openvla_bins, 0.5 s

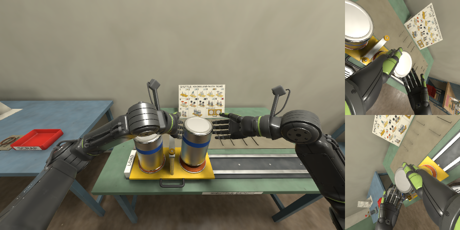R 141 21 427, -97 -9 25, 22 23 95, 30, tips 56 104 74, 26 143 97, 4 154 101, -18 145 97, -40 123 85. L 89 23 424, 96 2 29, 29 -22 -93, 30, tips 55 -104 74, 27 -143 97, 4 -154 102, -17 -144 98, -40 -124 84. Base. Head 0 34. Camera 622, 0 -82 -57

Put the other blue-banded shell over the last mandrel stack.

128 141 136 130 129 128 39 128 128 128 128 128 128 128 128 128 129 128 128 128 128 128 128 140 135 130 129 128 39 128 128 128 128 128 128 128 129 128 128 128 128 128 128 128 128 128 128 128 128
